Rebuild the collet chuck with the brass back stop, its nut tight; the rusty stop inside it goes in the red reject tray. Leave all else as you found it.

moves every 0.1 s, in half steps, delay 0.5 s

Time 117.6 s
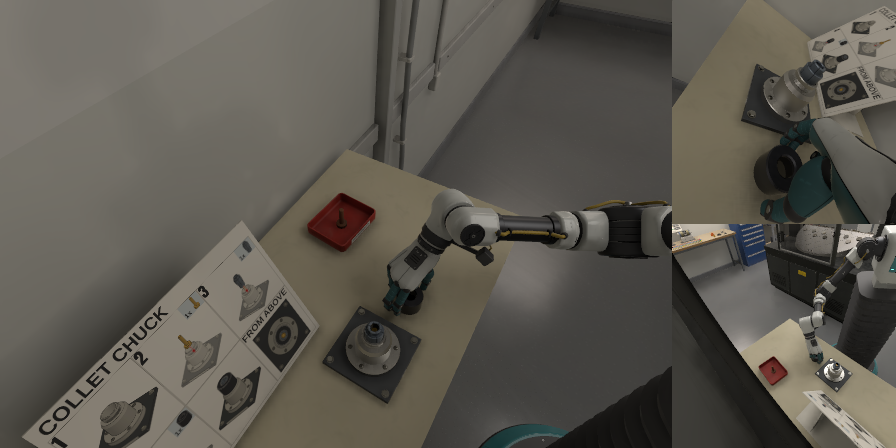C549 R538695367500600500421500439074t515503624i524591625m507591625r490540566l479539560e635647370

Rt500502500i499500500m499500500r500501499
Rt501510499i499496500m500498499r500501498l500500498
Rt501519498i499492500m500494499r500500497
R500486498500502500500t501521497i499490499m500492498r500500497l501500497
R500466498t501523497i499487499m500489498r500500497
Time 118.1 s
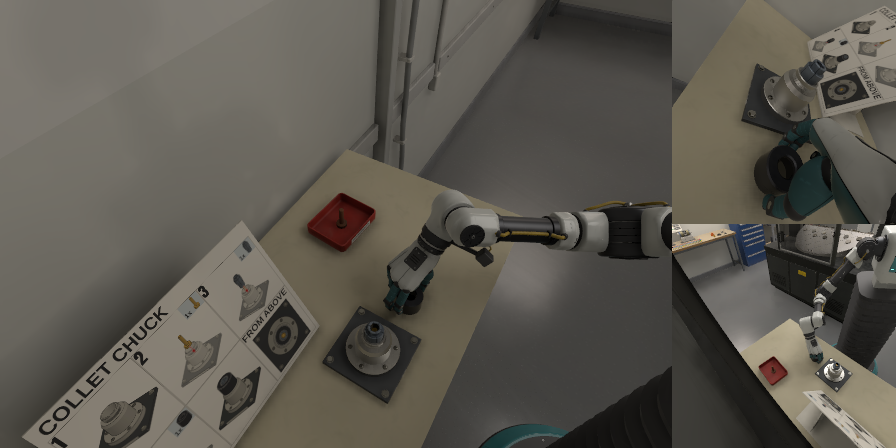C549 R538695367500600500421500439055t515511624i524581625m507582625r490540566l479539560e635647370

R498438496500506500500i499486498r500500497l501501497
R499414494500510500500t502522496r500500497
R493396487500514500500r499500497l500500498
R486388480500514500500r499500497l500500498
R474394465500514500500
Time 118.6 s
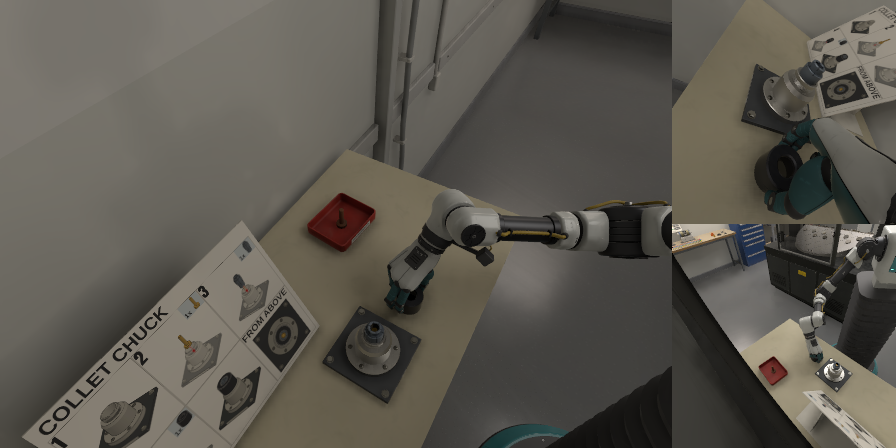C549 R538693367500600500420500440053t515514624i524581625m506581625r491540563l479539557e635646371

R460412445500516500500r500501498l500501498
R446438427500516500500
R437466418500516500500
R440486416502514498500r500501499l500501499
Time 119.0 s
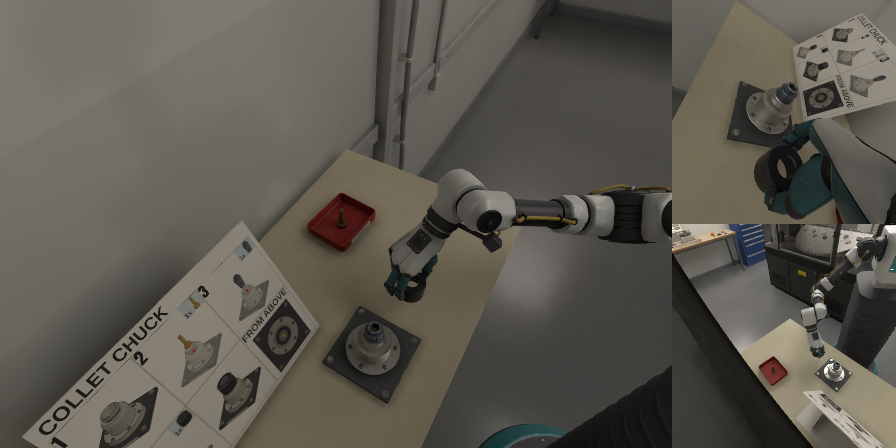C549 R537674365500600500415500447052t515513624i525580625m507581625r490540559l479540554e634641377

R447498423502512498500
R459506441502508500500
R473512460500506502500r500501499
R485512476500506502500
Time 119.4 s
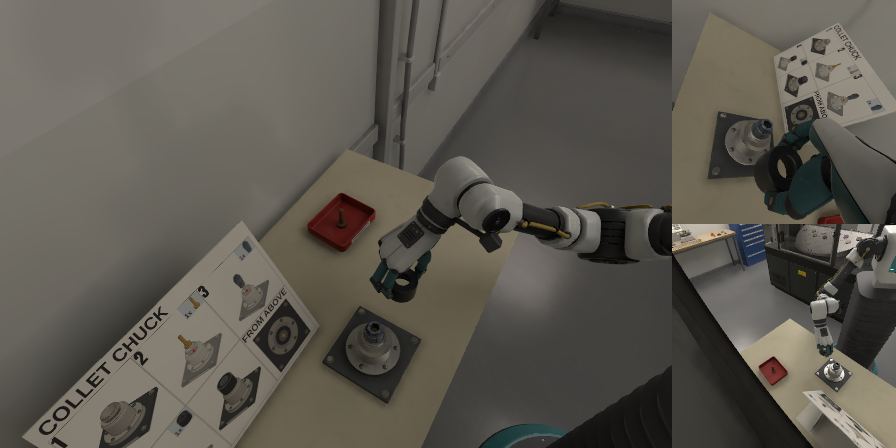C549 R527661352500600500410499457052t515513624i525580625m507580625r490541557l479541552e619647360

hold
hold
R502494496
hold
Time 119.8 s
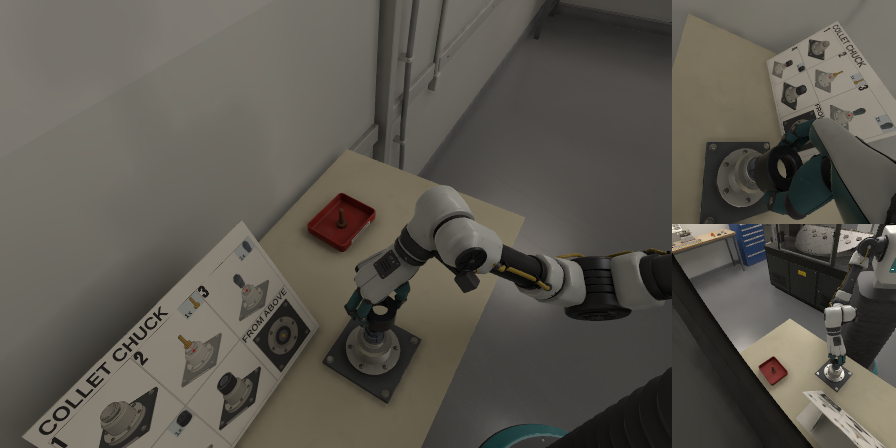C549 R518663340500600500407500463052t515513624i525580625m507580625r490542557l478542551e609651341

hold
R502494498
R502500498
R504512498
R504522498
